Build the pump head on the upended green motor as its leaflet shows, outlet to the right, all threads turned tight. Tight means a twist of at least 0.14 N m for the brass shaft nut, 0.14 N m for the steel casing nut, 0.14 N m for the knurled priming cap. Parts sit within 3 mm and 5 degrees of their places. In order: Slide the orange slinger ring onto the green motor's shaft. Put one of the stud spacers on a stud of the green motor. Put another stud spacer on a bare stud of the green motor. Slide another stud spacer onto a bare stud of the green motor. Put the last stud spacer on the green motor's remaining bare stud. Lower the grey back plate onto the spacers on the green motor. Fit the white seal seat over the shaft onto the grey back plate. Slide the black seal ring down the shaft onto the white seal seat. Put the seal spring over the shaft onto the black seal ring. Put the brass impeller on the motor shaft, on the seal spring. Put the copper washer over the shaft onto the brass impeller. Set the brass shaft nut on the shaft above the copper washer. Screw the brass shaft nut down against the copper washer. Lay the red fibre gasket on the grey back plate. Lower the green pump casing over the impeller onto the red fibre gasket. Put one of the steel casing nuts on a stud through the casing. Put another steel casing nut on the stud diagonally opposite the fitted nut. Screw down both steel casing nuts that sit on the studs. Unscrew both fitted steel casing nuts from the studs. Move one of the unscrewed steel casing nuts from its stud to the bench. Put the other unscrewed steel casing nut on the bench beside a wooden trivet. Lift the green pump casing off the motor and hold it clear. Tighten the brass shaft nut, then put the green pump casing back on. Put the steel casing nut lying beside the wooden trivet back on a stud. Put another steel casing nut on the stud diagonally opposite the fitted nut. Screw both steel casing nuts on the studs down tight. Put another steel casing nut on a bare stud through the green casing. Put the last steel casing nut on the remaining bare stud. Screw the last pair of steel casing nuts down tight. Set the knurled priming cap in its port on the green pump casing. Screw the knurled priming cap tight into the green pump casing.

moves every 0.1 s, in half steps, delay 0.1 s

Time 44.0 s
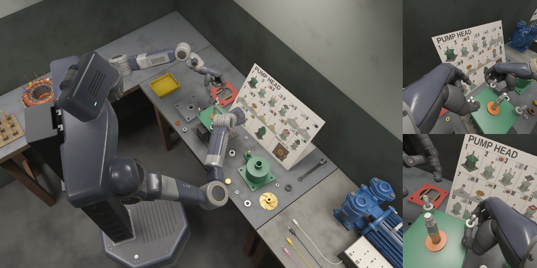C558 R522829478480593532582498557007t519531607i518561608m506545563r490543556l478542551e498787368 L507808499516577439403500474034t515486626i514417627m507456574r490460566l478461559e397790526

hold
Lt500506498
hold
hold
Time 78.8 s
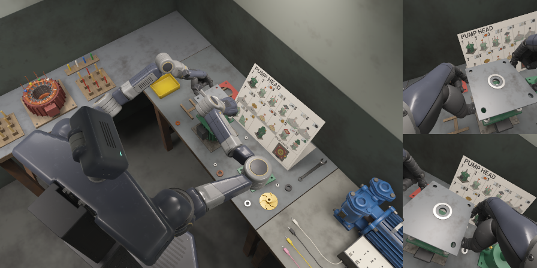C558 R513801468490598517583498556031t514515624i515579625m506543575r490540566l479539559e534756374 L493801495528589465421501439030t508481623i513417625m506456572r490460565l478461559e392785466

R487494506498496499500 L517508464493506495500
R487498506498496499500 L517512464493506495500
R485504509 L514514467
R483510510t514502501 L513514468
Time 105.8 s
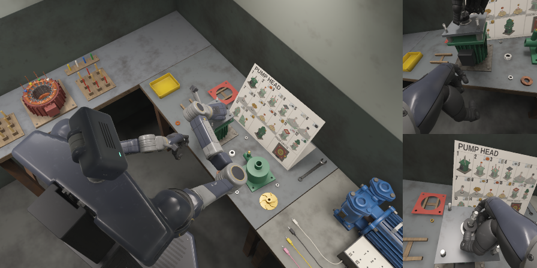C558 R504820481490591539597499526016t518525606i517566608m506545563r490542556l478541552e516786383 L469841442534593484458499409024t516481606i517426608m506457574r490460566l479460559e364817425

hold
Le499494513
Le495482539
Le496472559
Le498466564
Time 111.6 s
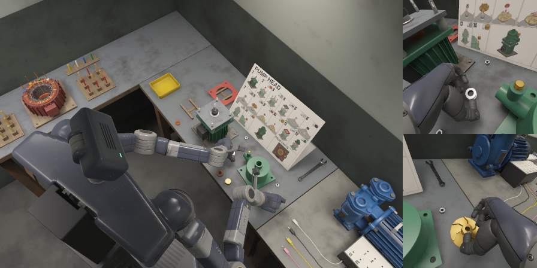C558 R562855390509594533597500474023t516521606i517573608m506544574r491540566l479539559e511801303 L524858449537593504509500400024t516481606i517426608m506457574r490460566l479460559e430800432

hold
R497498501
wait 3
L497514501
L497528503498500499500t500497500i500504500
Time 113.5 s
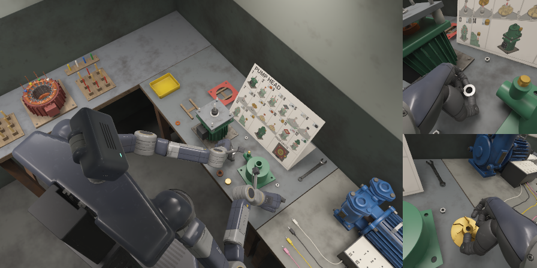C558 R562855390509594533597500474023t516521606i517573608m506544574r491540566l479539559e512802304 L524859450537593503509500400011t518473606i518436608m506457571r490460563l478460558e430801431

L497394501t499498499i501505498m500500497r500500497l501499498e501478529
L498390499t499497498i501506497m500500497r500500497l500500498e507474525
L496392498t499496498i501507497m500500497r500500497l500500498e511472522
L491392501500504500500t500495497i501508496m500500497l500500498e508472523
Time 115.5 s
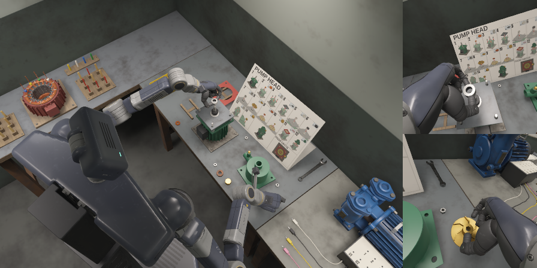C558 R561855390509594533597500474023t516521606i517573608m506544574r491540566l479539559e511801303 L504802480527593474430500429012t518472606i518436608m506455563r490457556l478458551e401790461

Lt499498498i501506497r500499499
L496500498500500500500t499499499i501505498
L496500498l500500501
Lr500500501
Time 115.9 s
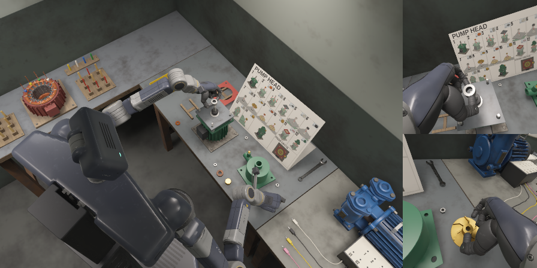C558 R561855390509594533597500474023t516521606i517573608m506544574r491540566l479539559e511801303 L504803481527593474429500429012t518473606i518436608m506455563r490457556l478458551e401790461

L498500499
L501502498
L503508499501500498500
L501518498
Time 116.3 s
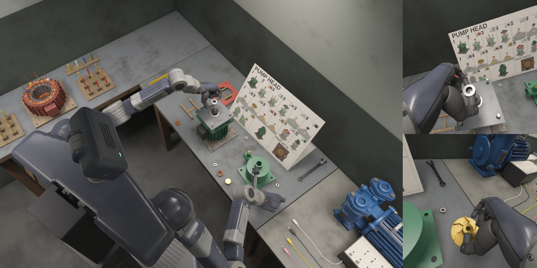C558 R561855390509594533597500474023t516521606i517573608m506544574r491540566l479539559e511801303 L504804481527593474429500429012t517473607i518436608m506455563r490457557l478458551e401790460

L498528499
L497528501
L497524501
L498526499
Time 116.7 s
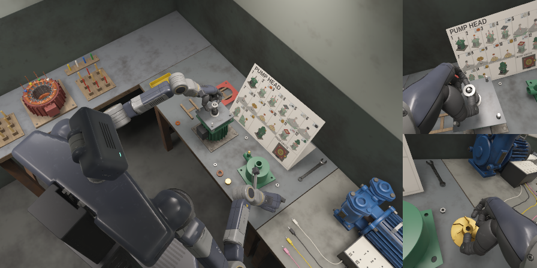C558 R561855390509594533597500474023t516521606i517573608m506544574r491540566l479539559e511801303 L504810481528592474429501429012t517473607i518436608m506455563r490457557l478458551e401793459

L496532498
L496532498
L498530499
L498520499
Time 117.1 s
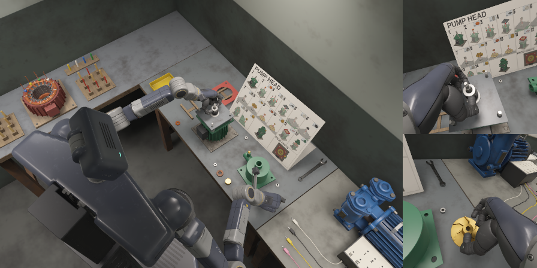C558 R561855390509594533597500474023t516521606i517573608m506544574r491540566l479539559e511801303 L504817481528592474429501429012t517473607i518436608m506455563r490457557l478458551e399796457

hold
Lt499499499l501500500
hold
hold
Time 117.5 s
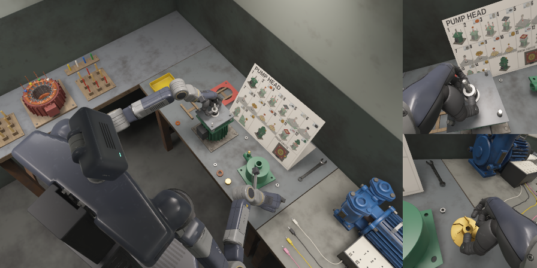C558 R561855390509594533597500474023t516521606i517573608m506544574r491540566l479539559e511801303 L504818481528592474429501429012t517473606i518436608m506455563r490457557l478458551e399797456

hold
R496516498 Lt499498499
R496530498t501504500i501496500 Lt499497498i501506497
R496532498499500497500t501505500i501495500e498506506 Lt500499499i501504498
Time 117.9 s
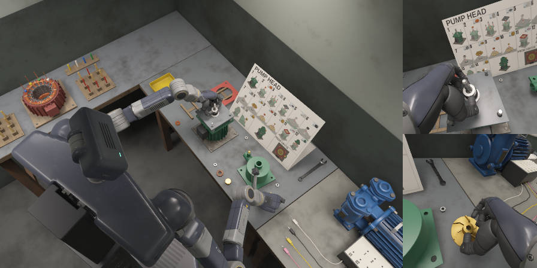C558 R561857390508594533597500474023t516521606i517573608m506544574r491540566l479539559e511802304 L504818481528592474429501429012t517473606i518436608m506455563r490457557l478458551e399797456

R498524499i501495500 Lt499498499i501506498r500500499
R498512499500500500500i500495500 Lt499499499i500505498
Rt500502500i500495500
R498500499i500495500 Li501505498
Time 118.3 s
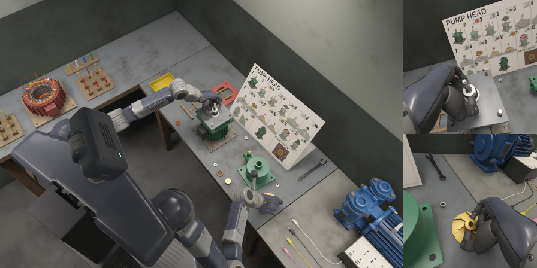C558 R561861390509594533597500474014t517526606i518566608m506544574r491540566l479539559e510803304 L504818481528592474429501429012t517473606i518436608m506455563r490457556l478458551e399797456

Rt500503501i500501500
Ri500501500 Lr499500500
Rt500506498i501493497m500499499r500500499l500500499
R498496499t501512495i503485493m500500497r500500497l501500497 Li501503499
R498466499t502517492i504481489m500500497 Lt500499500i500501500r501500500
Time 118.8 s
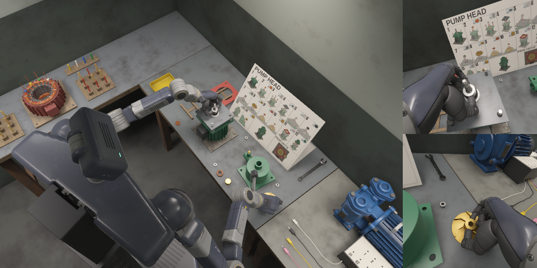C558 R561861390509594533597500474011t518528606i518564608m506544574r491540565l479539559e510803304 L504818481528592474429501429012t517473606i518436608m506455563r490457556l478458551e399797456

R498428499m500500497r500500497l501501497 Lt500501500i500499500
R498402499t503519491i504481490m500500497r500500497e525474493 Lt500503500i500498500
R497390503t502517492i503483491m500500497l500500498e533470498 L496496498t500501500i499500500
R488390514500496500500t503519490i504481489m500500497r499500497l500500498e539472511 L494472500t500501500i500499500e499484513
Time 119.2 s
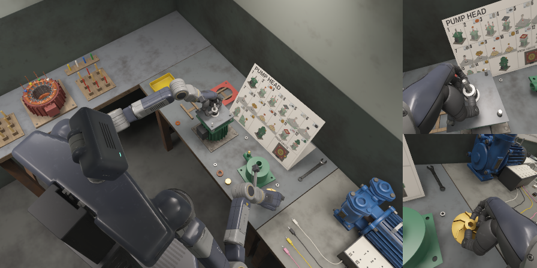C558 R561843390509594533597500474010t517529607i519563609m506544569r491540561l479540555e514798303 L504818481527593474429501429015t517475606i518434608m506455563r491457556l478458551e399797456

R479398530500494500500m500500497l500500498e543476526 L488448504502502501500t499505500i499493500m500500501r500500501l500500501
R466414551500490500500t504518491i499481488m500500497r500501497l500501498e548480547 L466452510507508505500t499504500i499492499m500501505r499500503l500501501
R455430568500486500500m500500497l500501498e549484565 L439472516511512509500i499495499m500502507r500502506l501502505
R446448580500486500500e546486577 L422502522515516510500i500499500m500501508r500501503l500501504
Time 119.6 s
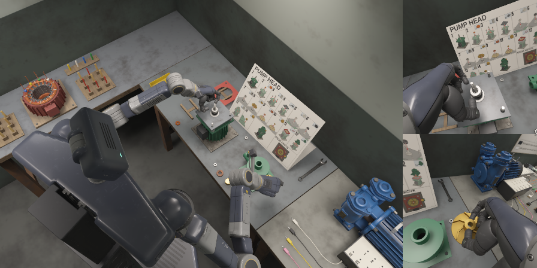C558 R556826398507594533598500480010t517529607i518563609m506544565r490540558l479540553e521795308 L499810482524594476427501432022t516479606i517427607m506456566r490457559l478459553e398794459

R443460587501484498500m500501498r499501499l500501499e541488586 L414526526515518510500r500503504l500501502
R442468589501482498500e532486591 L410538526516520513500m500500503r500502504l500500502
R443468587500484500500e527484593 L410540524516520513500m500500502
R444468585500484500500r500502499e522480595 L413540523517518511500
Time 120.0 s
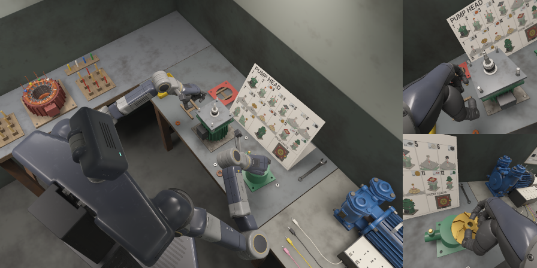C558 R542817420503594534600499493010t517529607i518563609m506545563r490541557l478541551e531791331 L478817489511598487417502444022t516479606i517427608m506456573r490460565l478460557e382798457

R443468587500482500500e516478595 L415546524517518511500r500499501l500500502
R445468588500482500500e508476596 L422558522514516512500
R445468588502484501500e501474593 L434570519513514512500
R445468588502484501500e495472591 L452582513510510508500l501501501
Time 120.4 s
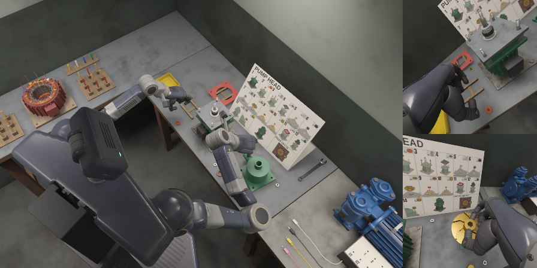C558 R531811437499594533600499505010t517529607i518563609m506545563r490543556l478541551e534787347 L463828494503600496411501454022t516479606i517427608m506456574r490460566l478460559e373802452

R443468587500484500500e487472590 L469592507505506504500
R444468585501484498500e482468586 L484598502
R446468586503482499500e478466582 L494596500502500501500
R446468586502482501500e473466577 L499582497
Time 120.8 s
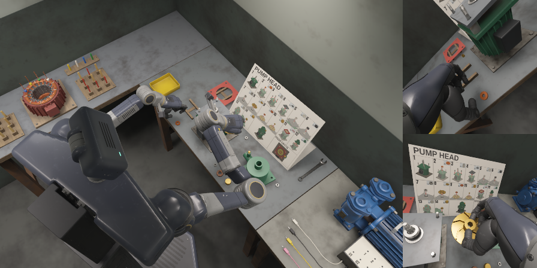C558 R519804456495594533599499517010t517529607i518563609m506545563r490543556l478541551e531780366 L457848495500600499409500458022t516479606i517427608m506456574r491459566l479461560e369808444

R444466585502484501500e467464577 L502560496
R445468583502484501500e462464573 L501530498
R449474578500484500500e461468564 L499508497
R465498555501488498500
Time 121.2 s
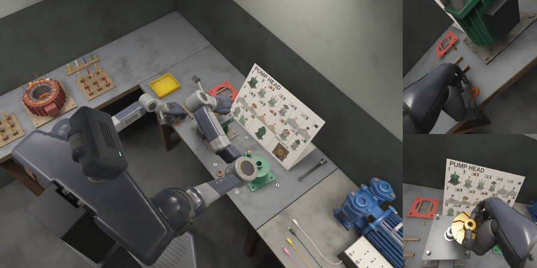C558 R505798477490594531595500530010t517529607i518563609m506545563r490543556l478541551e522771386 L457860495500600499409500457022t516479606i517427608m506456574r491459566l479461560e370811440

R483520526503494499500
R496518505
Rt504519489
hold
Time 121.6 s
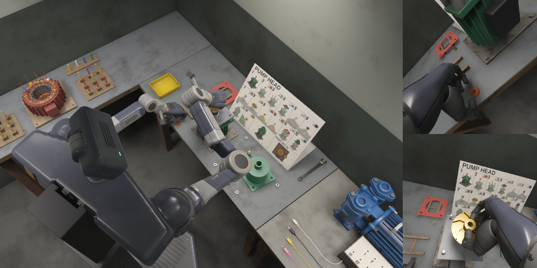C558 R503801481489594532594499533010t517529607i518563609m506545563r490543556l478541551e519772388 L457859495500600500410500457022t516479606i517427608m506456574r491459566l479461560e370811440

hold
hold
hold
R502498496
R502498494 L502498496
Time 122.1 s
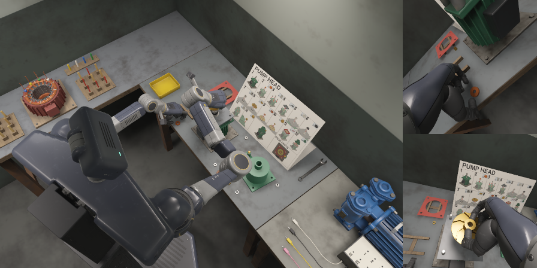C558 R503801481489594532594499533010t517529607i518563609m506545563r490543556l478541551e519772388 L457859495500600500410500457022t516479606i517427608m506456574r491459566l479461560e370811440

hold
hold
hold
R502496496502510501500
R503496497504518502500
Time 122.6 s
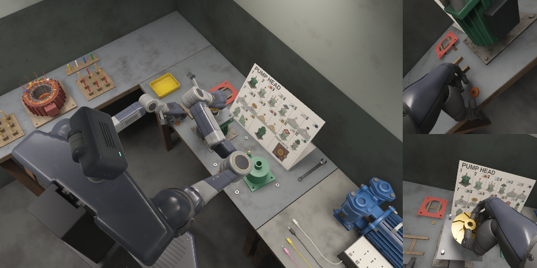C558 R503801481489594532594499533010t517529607i518563609m506545563r490543556l478541551e520772388 L457859495500600500410500457022t516479606i517427608m506456574r491459566l479461560e370811440

R503496497504520502500
R502496496504518502500
R502496496504510502500
R500500496
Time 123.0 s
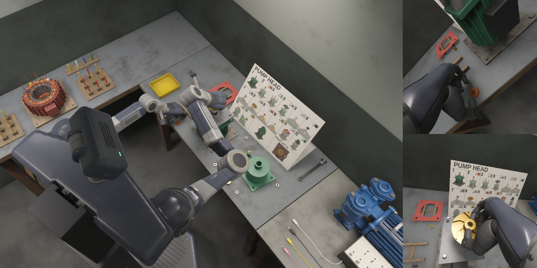C558 R504801481493593536598500520010t517529607i518563609m506545563r490543556l478541551e517773390 L457859495500600500410500457022t516479606i517427608m506456574r491459566l479461560e370811440

R499514497
R499524497
R499526497
R502522496e502504496
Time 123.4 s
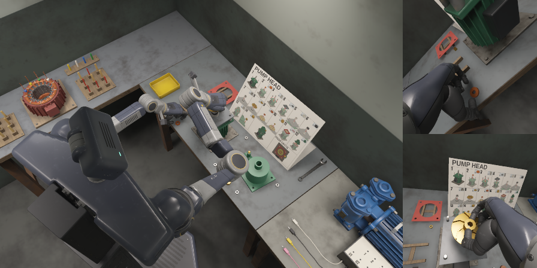C558 R504804481493593537598500518010t517529607i518563609m506545563r490543556l478541551e517774390 L457859495500600500410500457022t516479606i517427608m506456574r491459566l479461560e370812440

R502516496500498500500
R502512496500494500500
R500512496500484500500
R502512496500478500500
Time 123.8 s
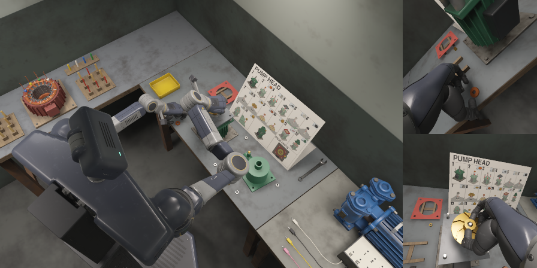C558 R504808481492593536598500521010t517529607i518563609m506545563r490543556l478541551e517776388 L457859495500600500410500457022t516479606i517427608m506456574r491459566l479461560e370811440

R501512498500478500500
R499508497500482500500
R500502496502490501500
R500500496
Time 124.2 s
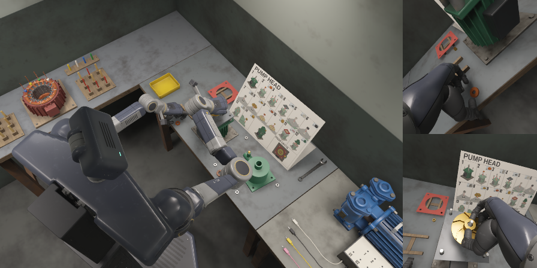C558 R504811481487593534594500535010t518529607i518563609m506545563r490543556l478541551e520778384 L457859495500600500410500457022t516479606i517427608m506456574r491459566l479461560e370811440

hold
hold
L500510500
L499520502502502501500t501496500i500504500
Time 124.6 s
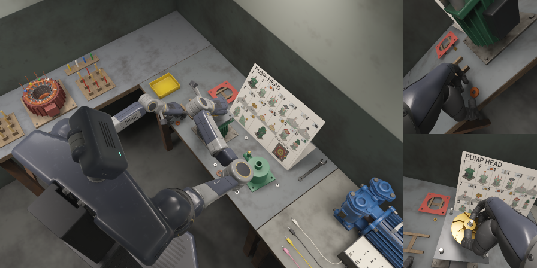C558 R504812481486593535593500536010t518529607i518563609m506545563r490543556l478541551e521779383 L457859495500600500410500457022t516479606i517427608m506456574r491459566l479461560e370811440

L499522502t501495500i500505500
L498518499i501505500
Li500505500
Li500505500
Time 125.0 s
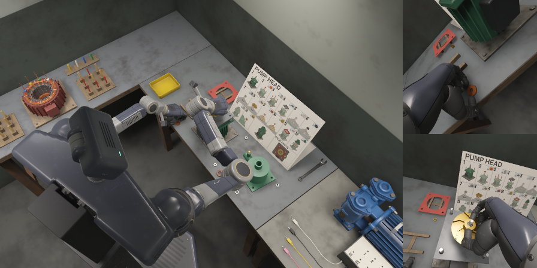C558 R504812481486593535593500536010t518529607i518563609m506545563r490543556l478541551e521779383 L457864496500600500409500458015t517474606i517432608m506456574r491459566l479461560e371812439

L500500496t500498500i500505500
Lt500497500i500505500
Lt500496500i500505500
L499500497t500499499i500501499
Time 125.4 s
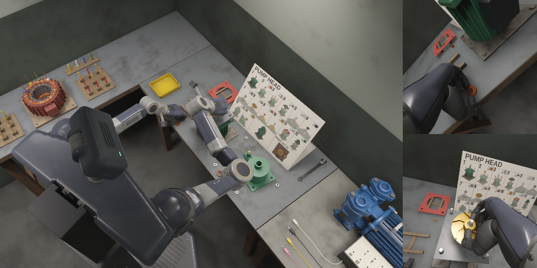C558 R504812481486593535593500536010t518529607i518563609m506545563r490543556l478541551e521779383 L457864496500600500409500458010t517472606i518437608m506456574r491459566l479461560e371812439

Rt503515493i502485492 L499496497t500497498i500503498m500500498r500500498l500499498
R499498497t501505498i501494498 L499468497m500500497r500500497l500500498
Rt500499500i501501500 L501432498t501496499i501505499m500500497l500500497
Rt499498500i500502500 L500408500m500500497r499500497l500500498
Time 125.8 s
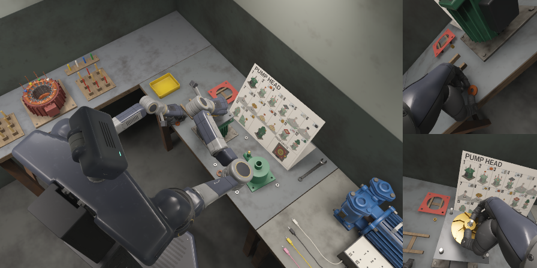C558 R504812481486593535593500536010t518529607i518563609m506545563r490543556l478541551e521779383 L457862496500600500409500458009t517471606i518437607m506456572r491459564l479461558e371812439

R500494496500498500500t500496501i500503500 L501398498t500496499i501507498m500500497l500499498e493474534
R506476490498496499500t500495501i500504500 L510394496t500494498i501508497m500500497r500499498l500499498e500468543
R518458477498494499500t499493499i499509499m500499505r500498503l500499502 L521398491500498500500e511466548
R539476451495484496500t499496499i499507499m500498507r500497504l501498505e541494452 L539404483500496500500t500492496i502509495m500500498r500499498l500499498e525464549
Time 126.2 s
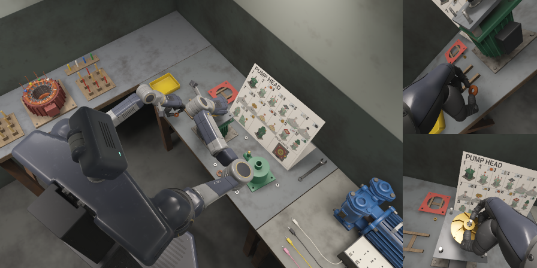C558 R504810480486593534593500538017t518525608i518567609m506545563r490543556l478541551e521778383 L458841496500600501409500458008t518470607i518438609m506456568r490459561l479460555e369807446

R558506426493474495500t499498499i499503499m500499507r500500505l500499504e552510415 L554412479500494500500e538460550
R568524413493470495500m500500506r500499503e549522395 L568422476500492500500t500491496i502510495m500499498r500499497l500499498
R568528411493470495500r500500502l500500502e540522391 L576432473500492500500
R567528415491470494500r500500502e529518391 L580440472500492500500t500490495i502511494m500499498r500499498l500500498
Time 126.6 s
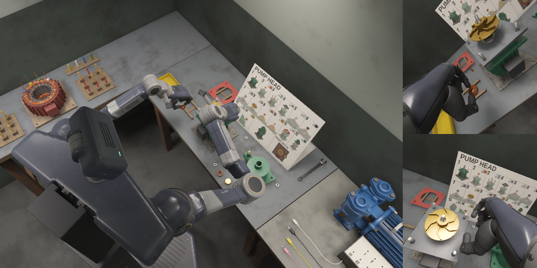C558 R515809466484595528585499552023t517520607i517573608m506543571r490541561l478540556e531779367 L469822492500600501411500454008t518470607i518438609m506456566r490458559l478459553e377799456

R565528414491468494500m500500501r500500502e519512394 L582442473500492500500
R565528414491468494500r500500502l500500502e512508395 L580442472500490500500
R564526416493470495500r500500502e507504403 L580442472500490500500
R555522429493474495500r500500502e501500423 L580444472501492498500m500500499r499499499
